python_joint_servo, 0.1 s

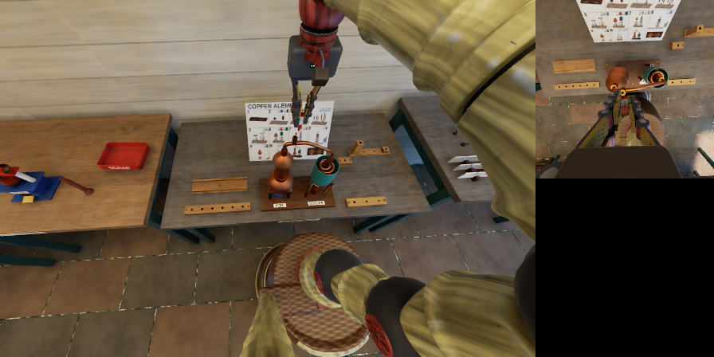R joints -11 -17 14 96 0 87 12, 409 76 513, 1 -1 -100, -1 -100 1, 12. Torso joints 120. Base. Camera 38 188 872, 47 -3 -88, -6 -100 0
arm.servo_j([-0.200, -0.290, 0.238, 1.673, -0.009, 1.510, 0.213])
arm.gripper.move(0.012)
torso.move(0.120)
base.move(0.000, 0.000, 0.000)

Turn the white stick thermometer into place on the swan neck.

arm.servo_j([-0.207, -0.292, 0.248, 1.685, 0.000, 1.490, 0.204])
arm.gripper.move(0.009)
